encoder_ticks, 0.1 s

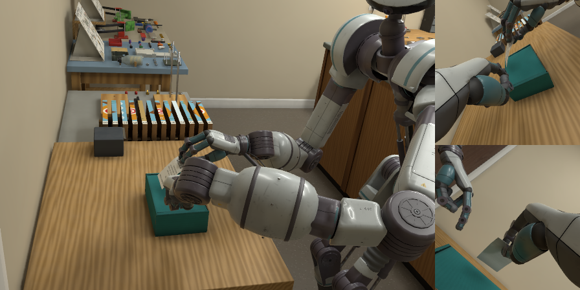R joints 30 13 -35 120 -45 -44 39, 702 5 987, 84 -5 -54, 53 22 82, 0, tips 22 50 152, 30 68 154, 6 66 154. L joints 75 47 -53 84 103 -66 -57, 761 208 929, 4 -17 -98, -20 96 -18, 0, tips 44 -96 117, 40 -136 149, 7 -49 81. Torso joints 491. Base. Camera 949 1169 1610, -25 -87 -43, -97 24 9
2385,2191,1647,3415,1532,1552,2492,0,22,50,152,30,68,154,6,66,154,2896,2582,1442,3004,3224,1302,1394,0,44,-96,117,40,-136,149,7,-49,81,491,0,0,2048

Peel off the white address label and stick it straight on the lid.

2385,2190,1642,3408,1511,1552,2514,0,22,53,152,29,64,152,7,64,153,2896,2582,1442,3004,3224,1302,1394,0,44,-96,117,40,-136,149,7,-49,81,491,0,0,2048
